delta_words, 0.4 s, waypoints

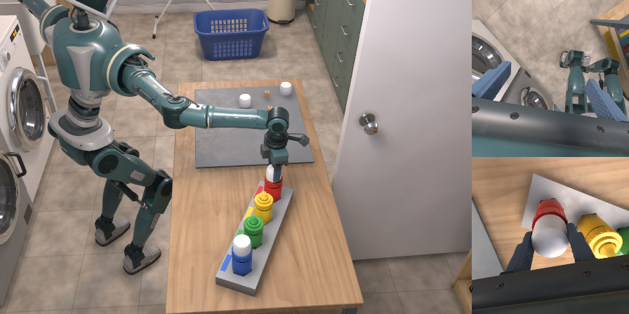R 119 1064 1081, 0 100 0, 21 0 -98, 47. L -611 940 1972, 1 100 0, 72 0 -70, 110. Base. Camera 2017, 0 68 73, 100 0 0

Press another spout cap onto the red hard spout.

R down 16 close 11 L down 1 tipaway 0 B500500500
